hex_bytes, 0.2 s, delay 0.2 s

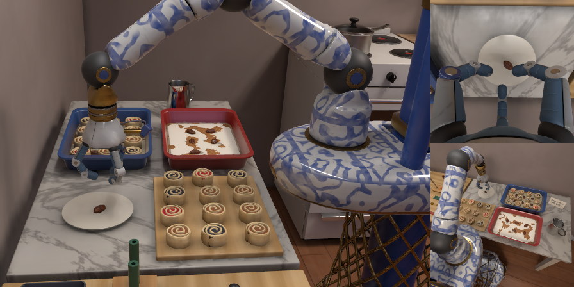R -215 549 989, 1 100 1, -37 1 -93, 37, tips 0 -27 133, 23 13 133, -23 13 132. Base. Camera 631, 2 41 91, 100 -5 0

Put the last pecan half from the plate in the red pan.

80080A818800800800BBA800800800800800800800800800800800800
